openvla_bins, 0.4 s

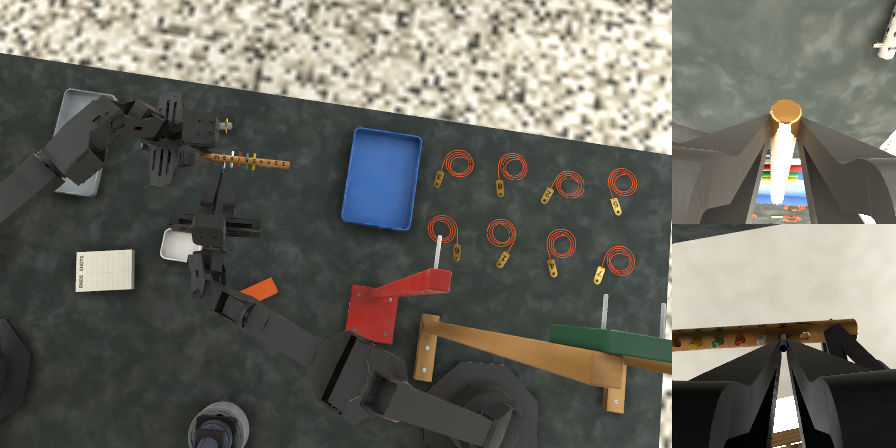R -199 -84 876, 5 -97 25, -99 -8 -11, 3. L -227 -119 876, 41 15 90, 7 -99 13, 13. Camera 965, 0 -16 -99

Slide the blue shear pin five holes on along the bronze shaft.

128 124 128 128 128 128 4 128 128 128 128 128 128 34
